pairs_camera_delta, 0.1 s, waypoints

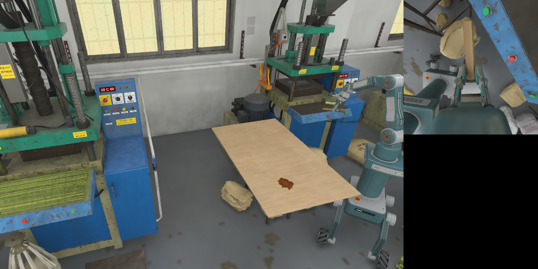R 1115 -216 2181, -32 75 58, 29 -51 81, 15. Base. Camera 1147, 0 -85 -52

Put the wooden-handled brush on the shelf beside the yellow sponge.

position x=-1 y=+0 z=+0 rotation rx=+0.1 ry=-0.4 rz=-0.3 grip=-15 | base forward=-22 left=-1 turn_left=-0.4
